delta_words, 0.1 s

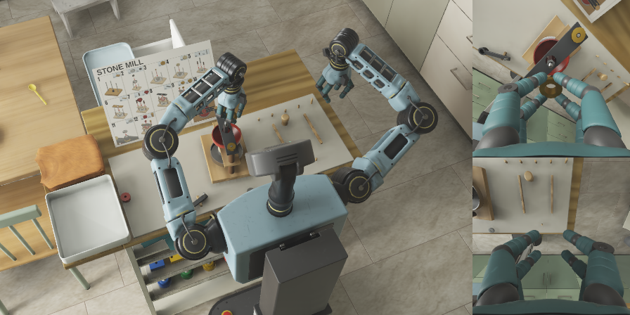R 317 1352 1141, 0 100 0, 92 0 38, 34, tips 18 -25 131, 19 25 131, -19 24 131, -19 -25 131. L -7 1381 1074, 0 100 0, 52 0 85, 8, tips 19 10 130, 19 -14 130, -19 -14 131, -19 14 131. Base. Camera 1649, 0 83 55, 100 -1 0

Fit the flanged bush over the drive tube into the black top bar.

R close 1t500499499i500500500m500499500r500500500 L left 2 down 3 away 2 close 8t500494498i500511496m500512495r500489496 B500500500
